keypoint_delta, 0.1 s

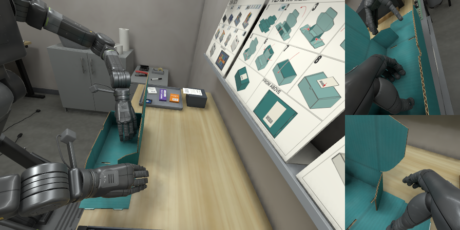R -87 435 308, 1 84 55, 97 -15 20, 96, tips 15 -11 123, 21 104 125, 4 106 125, -12 105 121, -28 103 103. L -151 465 526, 0 100 -1, -39 1 92, 51, tips 15 -13 124, 21 -80 125, 4 -78 125, -12 -79 122, -27 -82 109. Base. Camera 1303, 7 55 83, 99 -13 0

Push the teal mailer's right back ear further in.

R495497497509509469472513491t500509501i500488501m500488500r500488500l500492504 L499510501505500488494501516t500491500i500501500m499495501r500500500l500500500 B500500500
